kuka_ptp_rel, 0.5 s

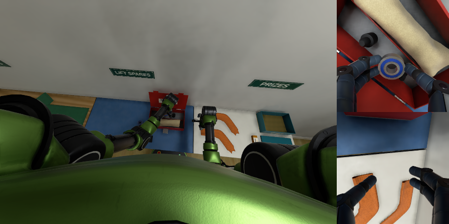R joints 0 -11 102 -3 -110 -3, 403 -224 133, 36 0 -93, 93 7 36, 58, tips 0 -38 145, 12 37 147, -12 37 146. L joints -27 11 71 -16 -113 -24, 451 63 99, 10 -4 -99, -64 77 -9, 39, tips 0 28 144, 12 -28 146, -12 -29 146. Torso joints 833. Base. Camera 91 5 1014, 39 4 -92, 10 -100 0

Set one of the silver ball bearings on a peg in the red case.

R: GRIP(57.4)
L: PTP_REL {A1 -5.35, A2 4.84, A3 -7.21, A4 -8.45, A5 3.61, A6 -14.91}
L: GRIP(24.0)
